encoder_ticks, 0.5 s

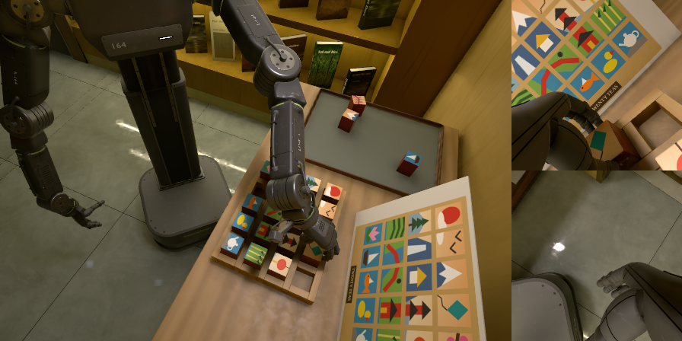R joints 5 32 -57 28 106 -33 11, 180 -332 549, -40 68 -61, 43 -45 -78, 81, tips 13 -10 103, 18 89 104, 3 90 105, -11 90 102, -24 88 86. L joints 71 15 -83 38 39 -66 81, 707 233 925, 0 0 -100, -71 -71 0, 39, tips 13 -12 105, 20 -64 105, 5 -64 105, -8 -36 47, -18 -35 43. Torso joints 816. Base. Camera 888 -24 1608, -53 25 -81, 37 93 4
2107,2411,1402,2369,3259,1670,2169,81,13,-10,103,18,89,104,3,90,105,-11,90,102,-24,88,86,2852,2218,1101,2483,2493,1294,2973,39,13,-12,105,20,-64,105,5,-64,105,-8,-36,47,-18,-35,43,816,0,0,2048

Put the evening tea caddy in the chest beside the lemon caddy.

2107,2410,1402,2369,3259,1669,2169,81,13,-10,103,18,89,104,3,90,105,-11,90,102,-24,88,86,2843,2203,1102,2451,2490,1314,2968,24,14,-30,102,20,-55,104,5,-56,103,-8,-35,47,-18,-35,43,816,0,0,2048
